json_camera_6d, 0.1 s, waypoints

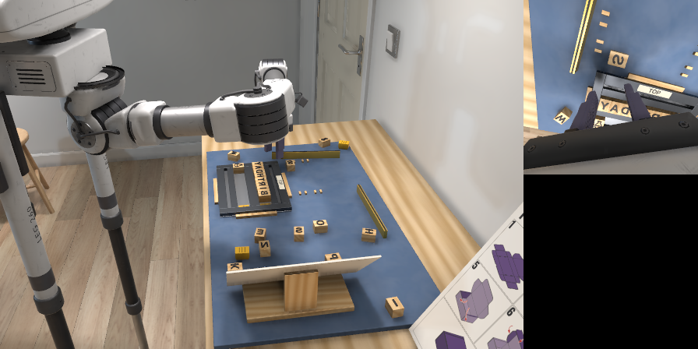R 33 -66 1309, 2 86 51, 57 40 -71, 43. Base. Camera 677, -3 -86 -50
{"arm": {"position": [0.033, -0.066, 1.309], "rotation": [0.819, -0.306, 0.485, 0.573, 0.403, -0.714], "gripper": 0.043}, "base": [0.000, 0.000, 0.000]}

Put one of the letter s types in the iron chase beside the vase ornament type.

{"arm": {"position": [0.050, -0.066, 1.310], "rotation": [0.912, -0.228, 0.341, 0.409, 0.453, -0.792], "gripper": 0.043}, "base": [0.000, 0.000, 0.000]}
